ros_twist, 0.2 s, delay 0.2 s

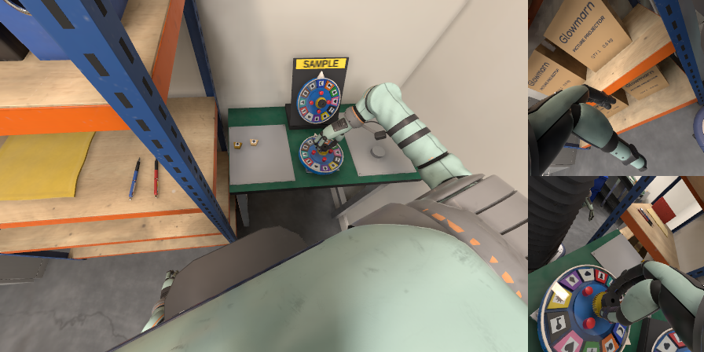R 346 -393 378, -1 -1 -100, 27 96 -1, 20, tips 12 22 104, 19 54 105, 5 55 105. L 177 243 81, 0 0 -100, -100 0 0, 81, tips 13 10 103, 18 -89 104, 3 -90 105. Base. Camera 100 -31 903, 39 -22 -89, -42 -91 4

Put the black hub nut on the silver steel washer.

right_twist: {linear: {x: 0.000, y: 0.003, z: 0.000}, angular: {x: -0.01, y: 0.03, z: -1.99}}
right_gripper: {position: 0.006}
right_thumb: {thumb_x: 0.007, thumb_y: 0.005, thumb_z: -0.002}
right_index: {index_x: 0.003, index_y: 0.005, index_z: -0.001}
right_middle: {middle_x: 0.000, middle_y: 0.000, middle_z: 0.000}
left_twist: {linear: {x: 0.000, y: 0.000, z: 0.000}, angular: {x: 0.00, y: 0.00, z: 0.00}}
left_gripper: {position: 0.081}
left_thumb: {thumb_x: 0.000, thumb_y: 0.000, thumb_z: 0.000}
left_index: {index_x: 0.000, index_y: 0.000, index_z: 0.000}
left_middle: {middle_x: 0.000, middle_y: 0.000, middle_z: 0.000}
cmd_vel: {linear: {x: 0.000, y: 0.000}, angular: {z: 0.00}}
